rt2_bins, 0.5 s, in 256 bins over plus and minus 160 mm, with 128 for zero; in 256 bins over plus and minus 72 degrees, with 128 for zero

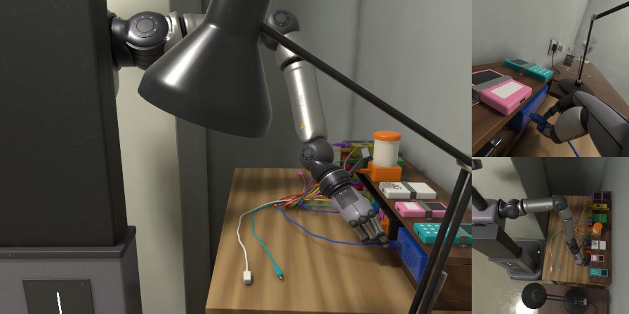R -172 -608 50, -10 -56 -82, -99 6 8, 3, tips 14 28 104, 13 50 105, 5 38 53, -8 36 47. Base. Camera -808 -349 392, 96 1 -28, 0 -100 -1

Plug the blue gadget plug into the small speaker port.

0 128 126 127 128 128 128 255 128 131 127 129 125 127 128 128 128 128 128 128 128 128 128
